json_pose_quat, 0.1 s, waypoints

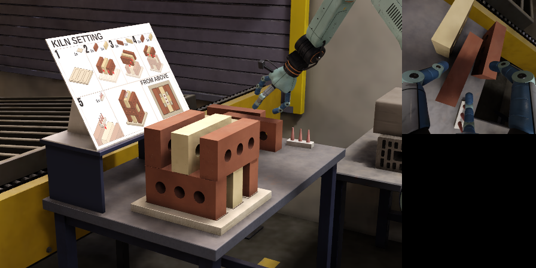R 592 -170 155, 63 4 -77, 6 -100 0, 86, tips 0 -51 147, 44 25 146, -44 26 146. Base. Camera -407 1524 633, 57 -77 -29, -80 -60 0
{"arm": {"position": [0.592, -0.170, 0.155], "rotation": [0.010, -0.941, -0.026, -0.336], "gripper": 0.086, "thumb": [0.000, -0.051, 0.147], "index": [0.044, 0.025, 0.146], "middle": [-0.044, 0.026, 0.146]}, "base": [0.000, 0.000, 0.000]}

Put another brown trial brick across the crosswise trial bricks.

{"arm": {"position": [0.608, -0.169, 0.115], "rotation": [0.010, -0.941, -0.029, -0.336], "thumb": [0.000, -0.051, 0.146], "index": [0.043, 0.026, 0.147], "middle": [-0.044, 0.025, 0.147]}}
